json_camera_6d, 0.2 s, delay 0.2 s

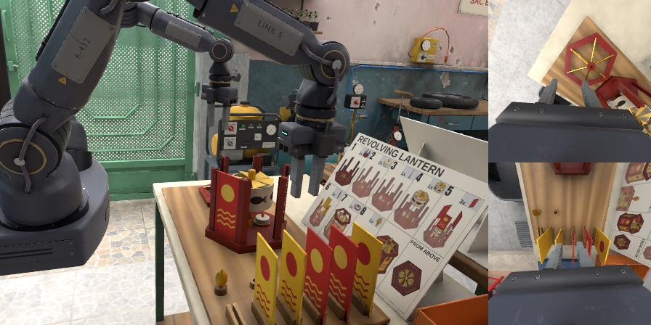R 110 48 681, -8 95 31, 90 -7 42, 28. L -82 -119 1180, -7 95 31, 79 25 -56, 48. Base. Camera 1251, 7 -95 -31
{"right": {"position": [0.110, 0.048, 0.681], "rotation": [-0.423, -0.315, 0.850, 0.903, -0.067, 0.424], "gripper": 0.028}, "left": {"position": [-0.082, -0.119, 1.180], "rotation": [0.608, -0.205, 0.767, 0.790, 0.245, -0.561], "gripper": 0.048}, "base": [0.000, 0.000, 0.000]}

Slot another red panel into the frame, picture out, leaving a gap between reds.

{"right": {"position": [0.140, 0.098, 0.650], "rotation": [-0.337, -0.313, 0.888, 0.939, -0.044, 0.341], "gripper": 0.028}, "left": {"position": [-0.082, -0.119, 1.180], "rotation": [0.608, -0.204, 0.767, 0.790, 0.245, -0.562], "gripper": 0.048}, "base": [0.000, 0.000, 0.000]}
